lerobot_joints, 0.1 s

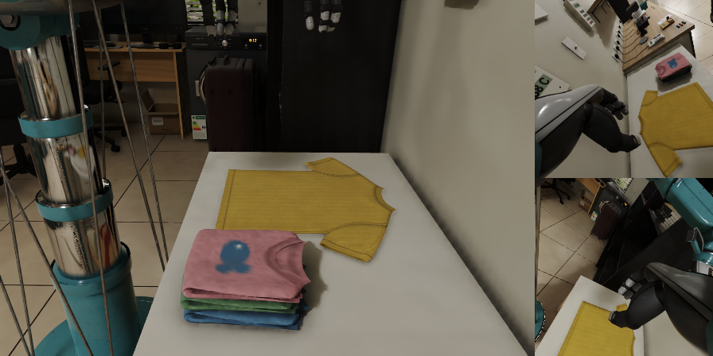R joints 21 12 -50 110 35 -78 -16, 315 41 1079, 0 -1 -100, 28 96 -1, 36, tips 15 21 124, 21 73 126, 4 72 125. L joints 47 31 -54 76 74 -59 -38, 508 138 1079, 0 0 -100, -42 91 0, 44, tips 15 -17 124, 21 -76 125, 4 -77 125. Torso joints 563. Base. Camera 422 -729 1152, -2 90 -44, 100 2 0
{"right_j1.pos": 21.1, "right_j2.pos": 11.6, "right_j3.pos": -50.0, "right_j4.pos": 110.1, "right_j5.pos": 35.0, "right_j6.pos": -77.7, "right_j7.pos": -15.8, "right_grip.pos": 38, "right_thumb_x.pos": 15.1, "right_thumb_y.pos": 21.4, "right_thumb_z.pos": 124.2, "right_index_x.pos": 21.2, "right_index_y.pos": 72.5, "right_index_z.pos": 125.7, "right_middle_x.pos": 4.2, "right_middle_y.pos": 72.3, "right_middle_z.pos": 125.2, "left_j1.pos": 47.2, "left_j2.pos": 30.6, "left_j3.pos": -53.6, "left_j4.pos": 76.1, "left_j5.pos": 74.2, "left_j6.pos": -59.5, "left_j7.pos": -37.8, "left_grip.pos": 46, "left_thumb_x.pos": 15.4, "left_thumb_y.pos": -17.0, "left_thumb_z.pos": 124.4, "left_index_x.pos": 21.1, "left_index_y.pos": -76.0, "left_index_z.pos": 125.3, "left_middle_x.pos": 4.2, "left_middle_y.pos": -76.5, "left_middle_z.pos": 125.4, "t1.pos": 563.1, "forward.pos": 0.0, "left.pos": 0.0, "turn_left.pos": 0.0}

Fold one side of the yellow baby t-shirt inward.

{"right_j1.pos": 27.4, "right_j2.pos": 7.6, "right_j3.pos": -54.7, "right_j4.pos": 103.6, "right_j5.pos": 39.5, "right_j6.pos": -76.3, "right_j7.pos": -18.2, "right_grip.pos": 38, "right_thumb_x.pos": 15.3, "right_thumb_y.pos": 21.3, "right_thumb_z.pos": 124.0, "right_index_x.pos": 21.2, "right_index_y.pos": 72.4, "right_index_z.pos": 125.7, "right_middle_x.pos": 4.2, "right_middle_y.pos": 71.8, "right_middle_z.pos": 125.0, "left_j1.pos": 51.4, "left_j2.pos": 28.0, "left_j3.pos": -52.7, "left_j4.pos": 65.9, "left_j5.pos": 80.7, "left_j6.pos": -63.7, "left_j7.pos": -51.1, "left_grip.pos": 46, "left_thumb_x.pos": 15.4, "left_thumb_y.pos": -17.1, "left_thumb_z.pos": 125.0, "left_index_x.pos": 21.1, "left_index_y.pos": -75.3, "left_index_z.pos": 125.1, "left_middle_x.pos": 4.2, "left_middle_y.pos": -76.4, "left_middle_z.pos": 125.6, "t1.pos": 563.1, "forward.pos": 0.0, "left.pos": 0.1, "turn_left.pos": 0.0}
